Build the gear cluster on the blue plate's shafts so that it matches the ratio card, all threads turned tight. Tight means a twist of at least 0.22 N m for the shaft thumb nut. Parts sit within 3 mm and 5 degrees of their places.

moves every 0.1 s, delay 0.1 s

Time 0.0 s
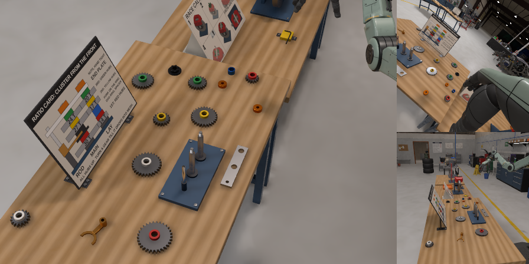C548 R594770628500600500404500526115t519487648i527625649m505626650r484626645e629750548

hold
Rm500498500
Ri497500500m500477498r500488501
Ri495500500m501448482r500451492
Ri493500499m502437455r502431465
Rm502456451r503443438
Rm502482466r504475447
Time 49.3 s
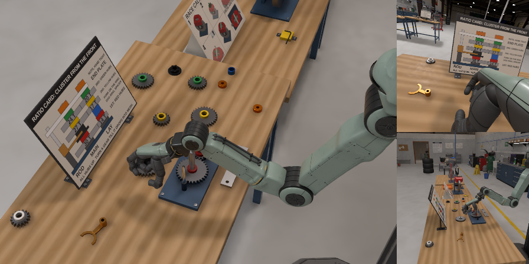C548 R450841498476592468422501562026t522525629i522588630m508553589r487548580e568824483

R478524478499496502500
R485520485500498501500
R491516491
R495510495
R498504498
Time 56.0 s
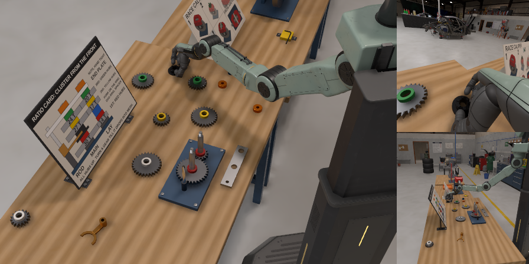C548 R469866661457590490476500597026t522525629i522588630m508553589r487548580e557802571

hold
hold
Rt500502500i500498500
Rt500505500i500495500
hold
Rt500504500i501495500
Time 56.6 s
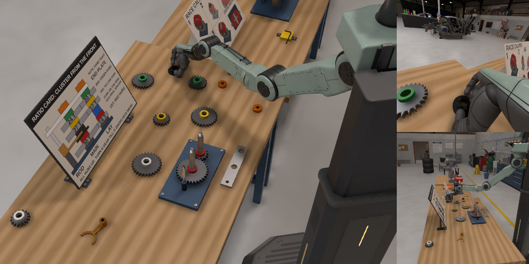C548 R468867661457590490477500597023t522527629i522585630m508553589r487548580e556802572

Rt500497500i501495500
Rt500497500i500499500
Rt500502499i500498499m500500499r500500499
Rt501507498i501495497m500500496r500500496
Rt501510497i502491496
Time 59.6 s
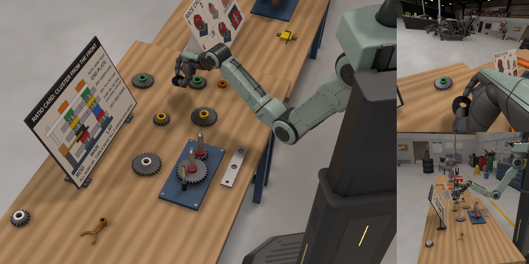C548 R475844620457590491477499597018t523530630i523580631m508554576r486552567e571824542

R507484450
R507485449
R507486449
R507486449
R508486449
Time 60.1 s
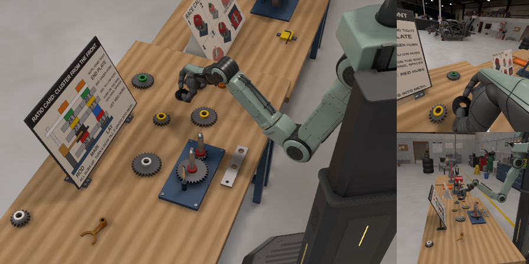C548 R479837595457590491477499597018t523530630i523580631m508554576r486552567e578829529

R507487449
R507488448
R507489448
R506490449
R506491448
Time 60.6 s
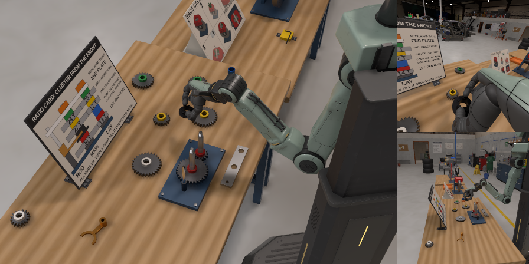C548 R484829564456590491477499597018t523530630i523580631m508554576r486552567e585832519

R506492447
R506495448
R505498453
R504501460
R502503471
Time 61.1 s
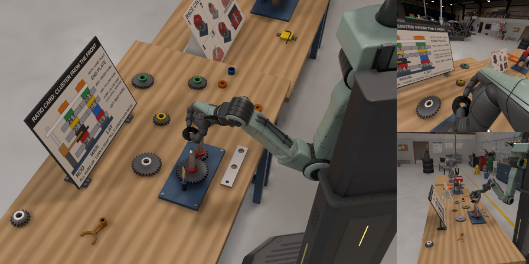C548 R488825536456590491477499597018t523530630i523580631m508554576r486552567e589833513

R501504482
R500503491
hold
hold
hold
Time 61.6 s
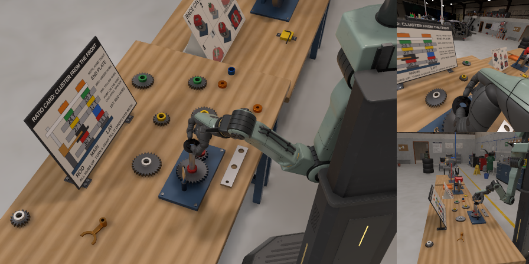C548 R488827527457590490477500597018t523530630i523580631m508554576r486552567e590833512

R500503499499499499500
R500507499
R500511500
R500513500
R501514500
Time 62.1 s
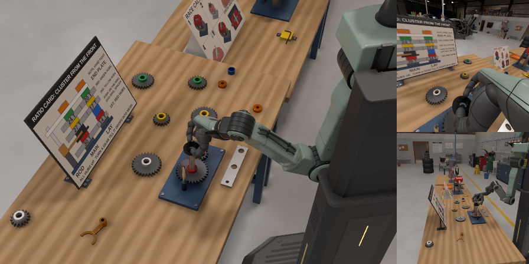C548 R488830526458590489476501597018t523530630i523580631m508554576r486552567e591833512

R501514500
R501518499
R500522499
R501527500
R501529500
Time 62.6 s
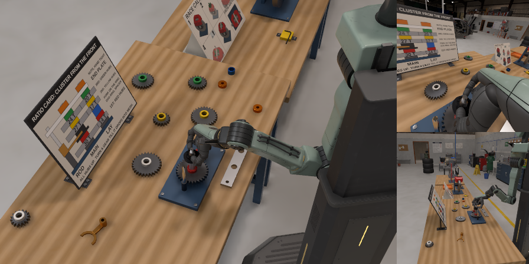C548 R488841526458590489476501597018t522530630i523580631m508554576r486552567e598833513

R501525500
R500519499
R500513499
R501508500
R501505500
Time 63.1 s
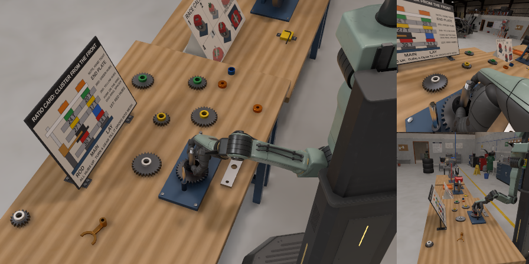C548 R488853526458590489476501597018t522530630i523580631m508554576r486552567e604833514

R500504499
R500502499
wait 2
R500502500t500505498i501494498
Rt501500500i500499500
Rt500499500i500501500
hold
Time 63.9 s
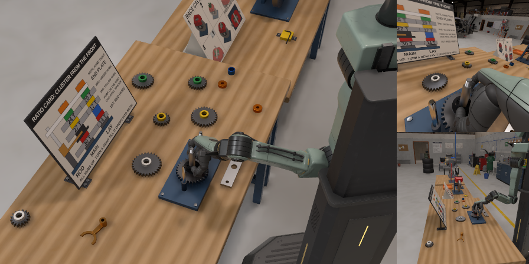C548 R489854526457590489476501597018t523530629i523581631m508554576r486552567e604833514

Rt499498500i500502500
hold
Rt499496500i499504500
Rt500497500
Rt500499500m500499505r500498504
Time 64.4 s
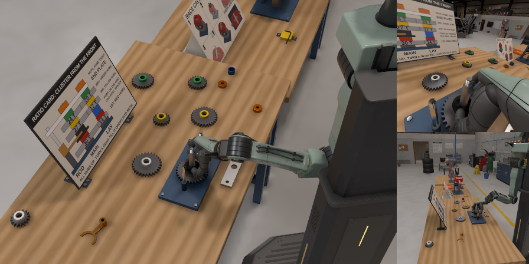C548 R488854526458590489476501597024t522526629i523584631m508554576r486552567e604833514

Rm500498508r501497507
R500497500i500501500m500498509r501497508
R500491500t500500499m500500507r500499507
R500483500m500501505r500500505
R500474500m500501503
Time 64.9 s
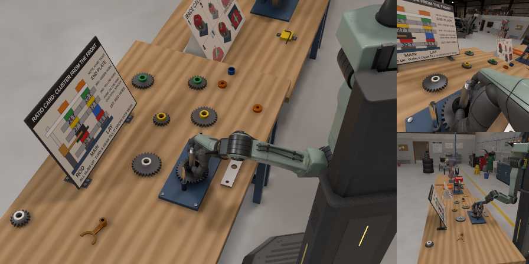C548 R489852526458590489476501597024t522526629i522586631m508552587r486548577e604833514

R500464500
R500456500m500500501r500500501
R500459502500501500500
R501471505500502499500
R503481510500502499500
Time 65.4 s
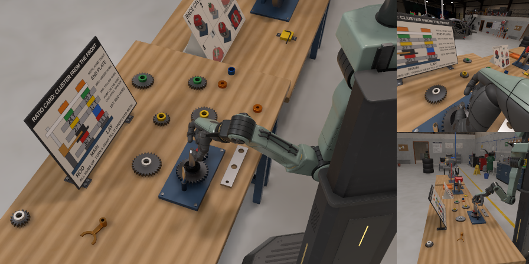C548 R489831527457590489477501597024t522526628i522586631m508552589r487549580e594833512

R506488517500503500500
R509494528500505500500
R514499540500508499500
R517503547501510499500
R517506549501511500500
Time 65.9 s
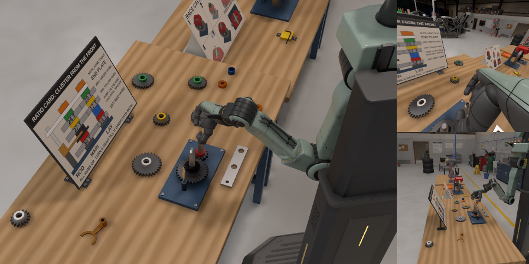C548 R494827542458590493487501599024t522526628i522587631m508552589r487549580e591833514

R517509549501512500500
R517511549501514499500
R517512549501515499500
R516513548501515499500
R516514548501515499500
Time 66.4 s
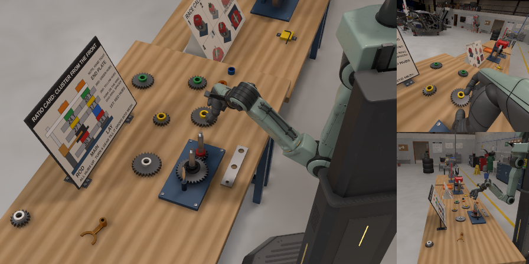C548 R503833570458591503511501599024t522526628i522587631m508552589r487549580e594833516

R516514548501515499500
R517515548501516499500
R517515548501516499500
R516515548501515499500
R516516547500515499500
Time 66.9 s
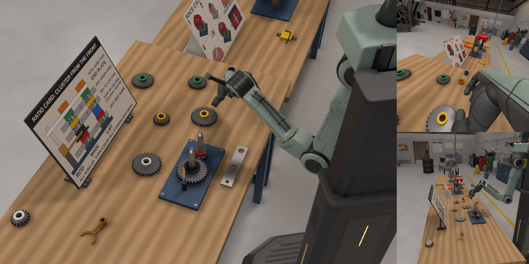C548 R513841597462591515539501592024t522526628i522587631m508552589r487549580e591833520

R515516548501515499500
R515516548501514499500
R516516547501513499500
R516516547501512499500
R516516548500511499500
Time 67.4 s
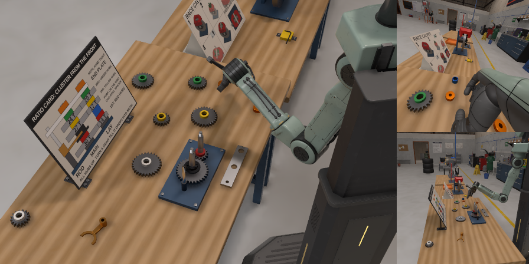C548 R522850624469592523561501579024t522526628i522587631m508552589r487549580e584831529

R516515548500510499500
R514514545501508499500
R512512538501505500500
R509508528501503500500
R506505520
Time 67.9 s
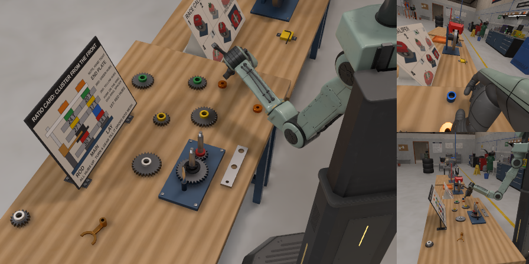C548 R530858648473592527572501570024t522526628i522587631m508552589r487549580e578826542

R503503512
R501501505
hold
hold
hold
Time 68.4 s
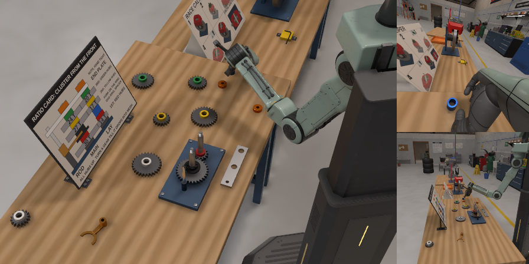C548 R531859653473592528572500569024t522526628i522587631m508552589r487549580e578825546

R498504502
R496508505
R494512508
R493515510501500500500
R493515510
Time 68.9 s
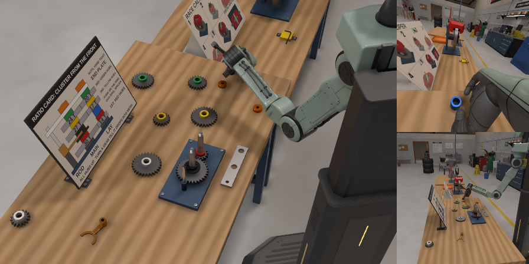C548 R529863656473592528572500569024t522526628i522587631m508552589r487549580e577824547

R494513509
R496509506
R498505503
hold
R500500500
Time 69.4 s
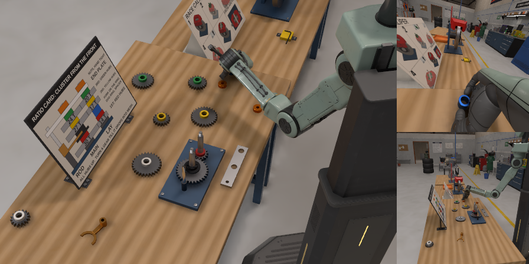C548 R527868659473592528572500569024t522526628i522587631m508552589r487549580e574823550

Rt500501500i500498499
Rt500505500i501494499
hold
Ri501495500
Rt500502500i500496500
Ri500496500
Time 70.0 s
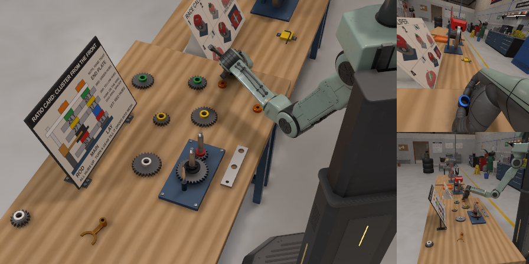C548 R527868659473592528572500569017t522531628i523580630m508552589r487549580e574823550

Rt500502500i500496500
Rt500499500i500499500
Rt500503499i500497499m500500498r500500498
Rt501507497i501494497m500500496r500500496
Rt501508497i502493497
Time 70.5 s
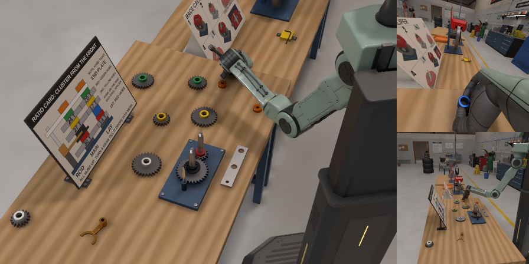C548 R527868659473592528572500569014t522532629i523577630m508552589r487549579e574823550

Rt501508498i502491497m500500496r500500496
Rm500500496r500500497
Rm500500496r500500497
Rm500500496r500501497
hold
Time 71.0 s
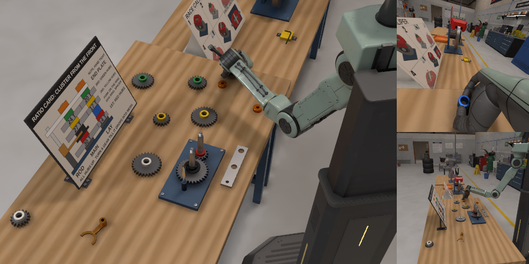C548 R527868659473592528572500569012t523534629i524577631m508553582r487549573e574823550

R500497500i501491496m500500496r500501497
R500493500
R500490500m500501497r500501497
R500489498
R499490494500499500500
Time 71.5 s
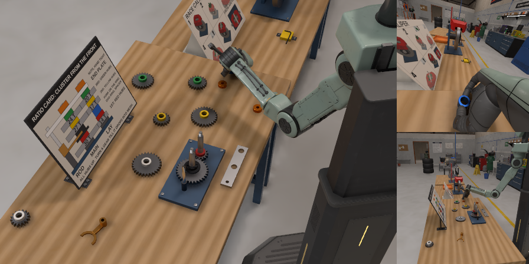C548 R527866659473592529572500569012t523534629i524577631m508553577r487550569e574822550

R497489488500498500500
R493483475500495500500
R489478462500493500500
R487478454500491500500
R487480451499489500500
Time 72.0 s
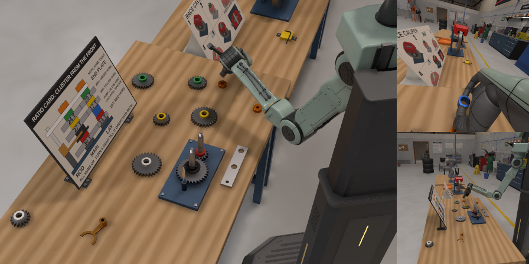C548 R524857648471592527567499574012t523534629i524577631m508554576r487551568e577826543

R487482451499488500500
R486482451499487500500
R486483450499486500500
R486484450499486500500
R486485450499486500500
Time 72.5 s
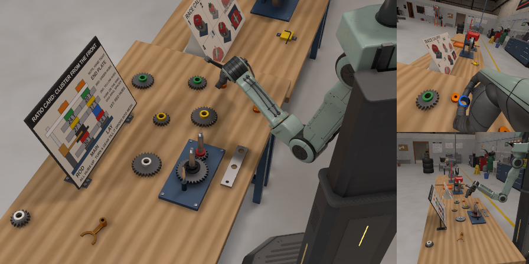C548 R516846620466592520549499587012t523534629i524577631m508554576r487551568e584831529

R486485450499485500500
R486485450499485500500
R485486449499485500500
R485487449499486500500
R485487449499486500500
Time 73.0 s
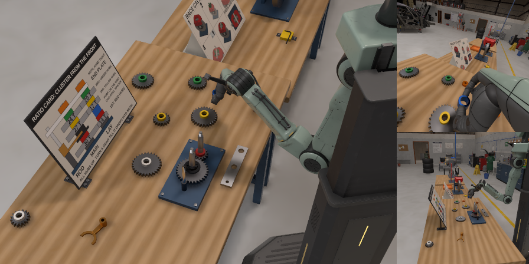C548 R509838592463592510523499597012t523534629i524577631m508554576r487551568e591833520

R485487449499487501500
R485488449499488501500
R485489448499489500500
R485490449499490500500
R487493456499493500500
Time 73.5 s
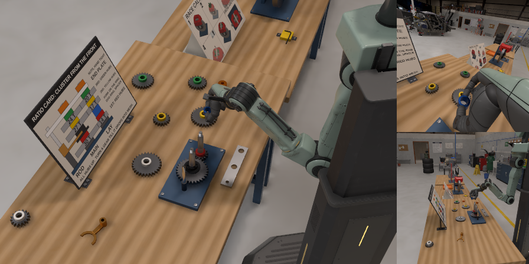C548 R501831563461592501501499600012t523534629i524577631m508554576r487551568e593833516

R489496464499496500500
R491498473
R494500482
R497500492
R499500498
